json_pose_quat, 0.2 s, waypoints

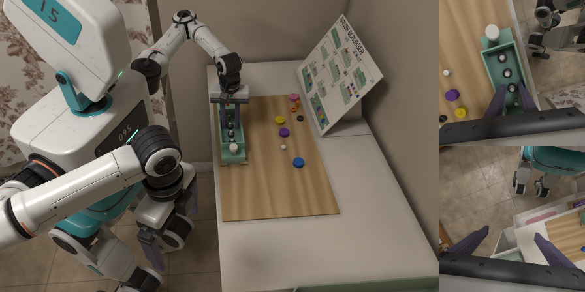R 400 -184 284, 0 0 -100, 0 100 0, 128. L 274 381 56, 0 0 -100, -94 -34 0, 35. Base. Camera 641 -457 926, -30 61 -73, 91 42 -2
{"right": {"position": [0.400, -0.184, 0.284], "rotation": [0.000, -0.001, -1.000, 0.000], "gripper": 0.128}, "left": {"position": [0.274, 0.381, 0.056], "rotation": [0.002, -0.819, 0.574, -0.001], "gripper": 0.035}, "base": [0.000, 0.000, 0.000]}

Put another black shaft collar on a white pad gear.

{"left": {"position": [0.274, 0.381, 0.055], "rotation": [0.002, -0.819, 0.574, -0.002], "gripper": 0.040}}
